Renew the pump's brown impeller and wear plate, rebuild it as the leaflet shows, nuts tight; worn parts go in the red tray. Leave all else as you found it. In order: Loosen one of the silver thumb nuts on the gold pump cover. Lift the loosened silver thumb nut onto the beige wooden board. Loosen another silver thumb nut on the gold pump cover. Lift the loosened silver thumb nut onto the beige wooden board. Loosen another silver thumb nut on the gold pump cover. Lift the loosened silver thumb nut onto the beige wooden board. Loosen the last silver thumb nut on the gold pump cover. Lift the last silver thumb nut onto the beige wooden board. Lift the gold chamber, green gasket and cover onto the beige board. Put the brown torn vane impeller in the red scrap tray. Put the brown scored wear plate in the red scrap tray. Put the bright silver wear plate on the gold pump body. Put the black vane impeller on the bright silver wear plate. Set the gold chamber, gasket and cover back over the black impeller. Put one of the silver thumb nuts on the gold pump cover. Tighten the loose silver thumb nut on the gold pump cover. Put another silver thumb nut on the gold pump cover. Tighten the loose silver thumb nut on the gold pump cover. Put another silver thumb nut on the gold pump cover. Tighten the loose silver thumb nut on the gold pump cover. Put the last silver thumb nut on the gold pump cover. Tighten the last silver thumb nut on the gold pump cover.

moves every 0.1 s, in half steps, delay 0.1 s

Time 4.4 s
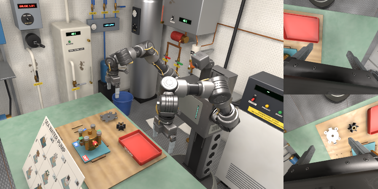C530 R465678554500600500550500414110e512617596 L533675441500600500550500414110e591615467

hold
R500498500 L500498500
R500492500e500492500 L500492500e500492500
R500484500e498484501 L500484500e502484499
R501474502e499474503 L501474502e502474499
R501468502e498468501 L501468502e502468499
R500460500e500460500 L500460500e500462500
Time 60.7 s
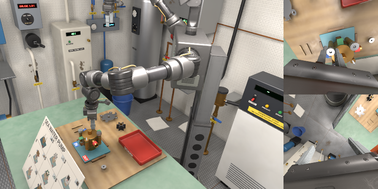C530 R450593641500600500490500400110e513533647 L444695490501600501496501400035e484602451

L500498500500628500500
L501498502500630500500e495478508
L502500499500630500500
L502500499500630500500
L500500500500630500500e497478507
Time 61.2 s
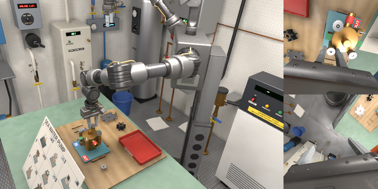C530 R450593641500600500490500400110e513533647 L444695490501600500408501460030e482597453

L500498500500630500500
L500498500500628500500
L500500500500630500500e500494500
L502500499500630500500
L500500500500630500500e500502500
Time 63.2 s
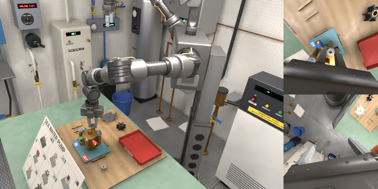C530 R450593641500600500490500400110e513533647 L444695490499600500599501514024e482595453

L502500499500370500500
L502500499500370500500
L502500499500370500500e503518493
L502500499500370500500
L503500501500368500500
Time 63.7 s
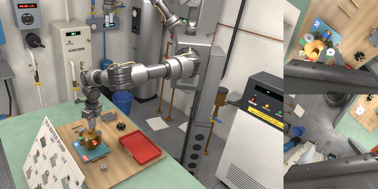C530 R450593641500600500490500400110e513533647 L444695490500600499530501595024e483600452

L503500501500370500500e502518496
L503500501500370500500e499502498
L503500501500372500500e498494501
L503500501500372500500
L502500503500372500500e498498501
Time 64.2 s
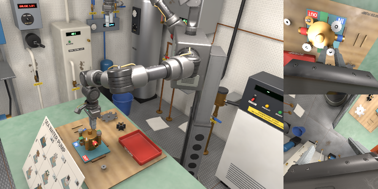C530 R450593641500600500490500400110e513533647 L444695490500600499427501568024e483602451

L502500503500370500500
L502500503500370500500e500502500
L502500503500370500500e500498500
L502500503500370500500
L501500502500372500500e500496500
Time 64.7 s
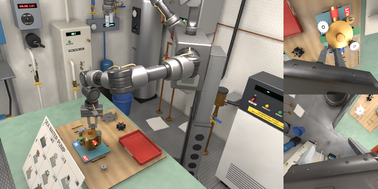C530 R450593641500600500490500400110e513533647 L444695490501600500407500463024e484602451

L499500503500370500500
L499500503500370500500e499504498
L499500503500370500500e500498500
L499500503500370500500
L498500501500378500500e503506498
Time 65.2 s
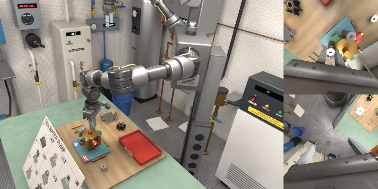C530 R450593641500600500490500400110e513533647 L445695490500600500493500400024e484602451

L498500501500420500500
hold
hold
hold
L498500501500550500510
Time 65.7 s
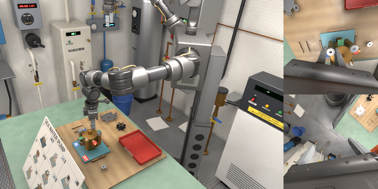C530 R450593641500600500490500400110e513533647 L445695490500600500528500404024e484603451

L498500501500600500506
L498500501500628500500e495480508
L500500500500630500500
L502498499500628500500
L502500499500630500500e495478510
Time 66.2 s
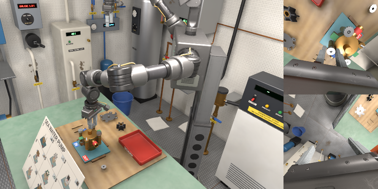C530 R450593641500600500490500400110e513533647 L444695490501600500435500424030e483599452

L502500499500632500500
L500500500500630500500
L500500500500630500500e496480509
L500500500500630500500
L500498500500630500500e499488503
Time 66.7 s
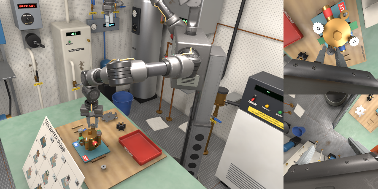C530 R450593641500600500490500400110e513533647 L444695490501600500403501526030e482594454

L502498499500628500500
L500498500500630500500e501504497
L500500500500632500500
L500502500500630500500
L500500500500628500500e502500496
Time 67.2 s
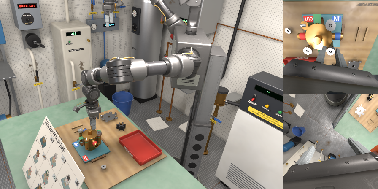C530 R450593641500600500490500400110e513532648 L444695490500600499482501598030e482593455

L501498502501628502500
L502500499500628500500e502504496
L500500500500630500500
L500500500500630500500e500504500
L501498502500630500500
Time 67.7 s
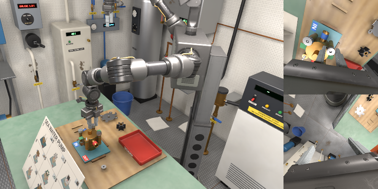C530 R450593641500600500490500400110e513533647 L444695490499600500580501560030e482593454

L500500500500632500500e503504493
L500500500500630500500
L502500499500612500470
L501498502500530500500
L500500500500438500500
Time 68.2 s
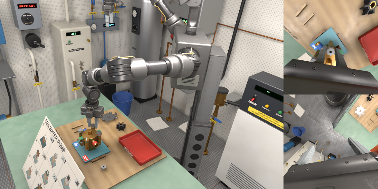C530 R450593641500600500490500400110e513533647 L444695490499600500597501476025e482593454

L500500500500384500500
L500500500500372500500
L500500500500370500500
L500500500500370500500
L500500500500370500500
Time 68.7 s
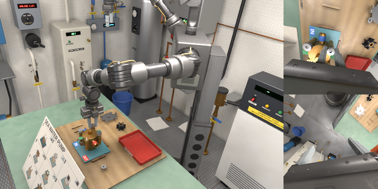C530 R450593641500600500490500400110e513533647 L444695490500600500569501573024e483598452

L501500502500370500500
L501500502500370500500e501512497
L501500502500370500500
L501500502500370500500e498498501
L501500502501370502500
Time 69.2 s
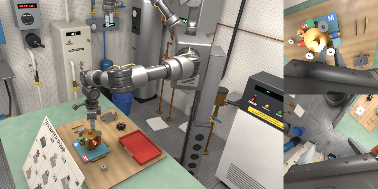C530 R450593641500600500490500400110e513533647 L444695490500600499464501593024e483601451

L501500502500370500500e500500500
L501500502500370500500e499500498
L501500502500370500500
L501500502500372500500e499498498
L501500502500370500500e499498498
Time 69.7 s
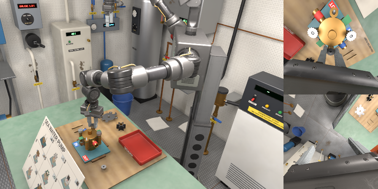C530 R450593641500600500490500400110e513533647 L444695490501600500400501507024e483602451

L501500502500370500500e500498500
L501500502500370500500e500494500
L501500502500370500500
L501500502500372500500e502506496
L501498502500370500500e502502496
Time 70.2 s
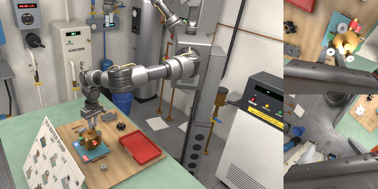C530 R450593641500600500490500400110e513532648 L444695490501600500449501414024e484602451

L501496502500368500500
L500492500500378500500e504504495
L500494500500422500500
L500496500500466500500
hold
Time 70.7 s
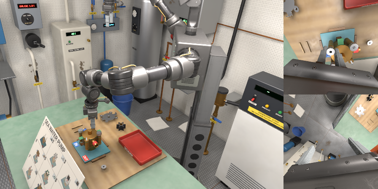C530 R450593641500600500490500400110e513533647 L444694490500600501528500404024e484602450

hold
hold
L500478500500530500500
L501456502500562500500e502452499
L504452510500592500500e498438508
L510466520500608500500
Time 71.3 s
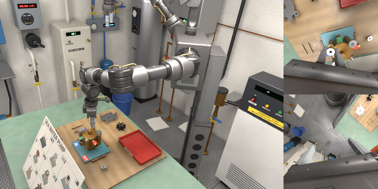C530 R450593641500600500490500400110e513533647 L444688490500600501501501400024e484595451

L518486540500618500500
L524502558500620500500
L530520574500622500500e474492545
L533536583500620500500e470510550
L534554580500620500500
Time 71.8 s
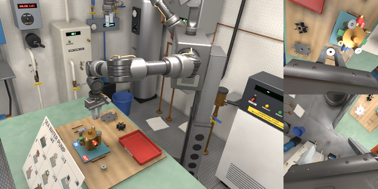C530 R450593641500600500490500400110e513533647 L450688503501600500415501448024e479593460

L530570571500620500500
L520582551500622500500
L513590532500620500500e478542544
Re503498501 L507590515501622502500e488546534
L503584505503618501500e497556514
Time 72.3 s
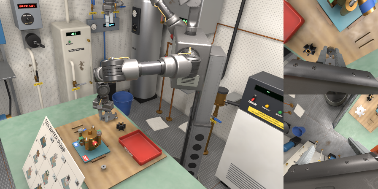C530 R450593641500600500490500400110e513533646 L455708517501600499412501548024e473604472

L502570499501604502500e499556510
L502558499500582500500e501546509
L499534498500548500500e500522507
L499518498500520500510
hold
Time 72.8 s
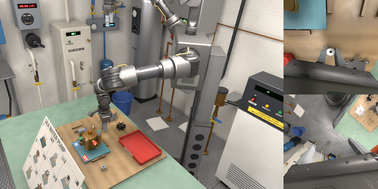C530 R450593641500600500490500400110e513532647 L456722517501600499463501593024e473613474

hold
hold
hold
hold
L501478502500518500500e505494485
L501454502500540500500e504478483
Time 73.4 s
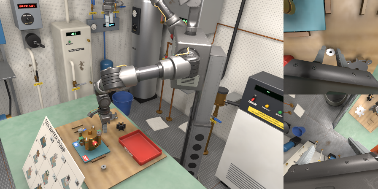C530 R450593641500600500490500400110e513532647 L456722517500600499465501593034e473613474

L500432500500562500500e502450485
L501422497500572500500
L495412492500578500500
L487406480500580500500
L472410459500580500500
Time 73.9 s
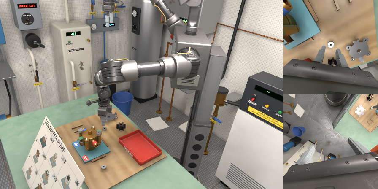C530 R450593641500600500490500400110e513532647 L455703516499600500521500598034e474597469

L459418438500580500500
L446434421500580500500e528454454
L440450412500580500500e526474458
L438468409499580498500e520496464
L435480408500582500500e514508473
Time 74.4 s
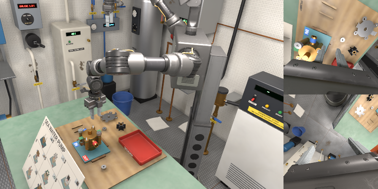C530 R450593641500600500490500400110e513532647 L443686499499600500579500562034e480587459

L442496416500582500500e507516481
L453508428498580501500e500522493
L465518449498580501500e497520499
L478526469498582501500e494516506
L489530486498580501500
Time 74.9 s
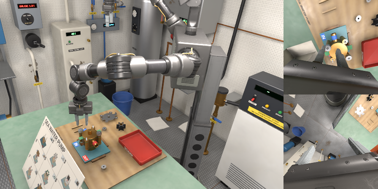C530 R450593641500600500490500400110e513532647 L431687481500600501600500496034e481591457

L497536495498578501500
L500536500500570500500
L501530502500556500500
L500518500500532500500
hold
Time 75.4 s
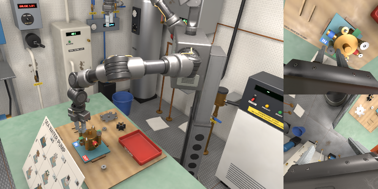C530 R450593641500600500490500400110e513532647 L430695480500600500581500442034e479594459

hold
hold
hold
L502500499500500500466
L502500499500492500500
L502500499500450500500
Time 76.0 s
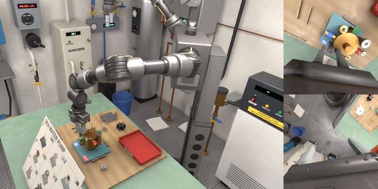C530 R450593641500600500490500400110e513532647 L430696480500600500581500441030e479594459

L502498499500404500500
L502498499500376500500
L502498499500370500500
L502498499500370500500
L502498499500370500500
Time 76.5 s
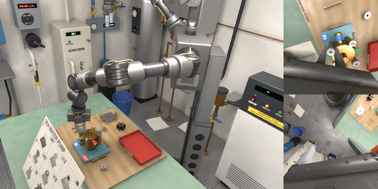C530 R450593641500600500490500400110e513532647 L430696480500600500594500534024e480599456

L502498499498370501500
L503498501498370501500
L503498501500370500500e500516496
L503498501500370500500e502506499
L503498501500370500500e497502499
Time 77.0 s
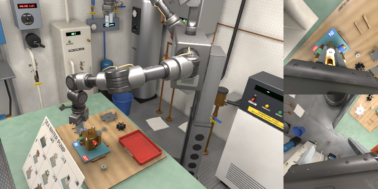C530 R450593641500600500490500400110e513532647 L430696480500600500510500600024e481604455

L503498501500370500500e500498500
L503498501500370500500e498494501
L503498501500370500500e498494501
L503498501500370500500e497498499
L504498502500370500500e499502498
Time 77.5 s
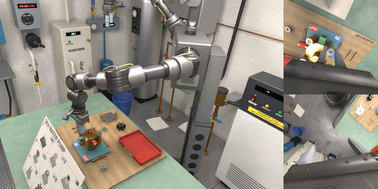C530 R450593641500600500490500400110e513532647 L430696479500600500414500552024e481603456

L504498502500372500500e499500498
L504498502500370500500e499502498
L501498502500370500500e501498502
L501498502500370500500
L501498502500370500500e497500499
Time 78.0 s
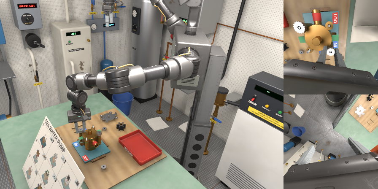C530 R450593641500600500490500400110e513532647 L430696479500600500416500445024e481604455

L501498502500370500500e502500499
L501498502500370500500e503494501
L501498502500370500500e502500499
L501498502500372500500e502500499
L501498502500378500500
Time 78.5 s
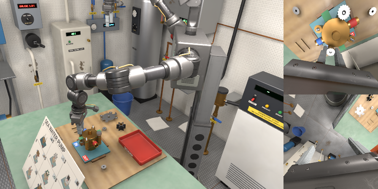C530 R450593641500600500490500400110e513532647 L430696480500600500513500401024e481604455

L500498500500420500500
L500498500500466500500
hold
hold
hold
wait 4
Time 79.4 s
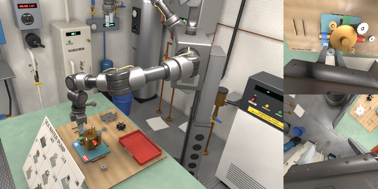C530 R450593641500600500490500400110e513532647 L430695480500600501547500412024e481606455

L500498500500550500510e495484503
L501498502500600500506
L501498502500628500500
L502498499500628500500
L502498499500628500500e496474505
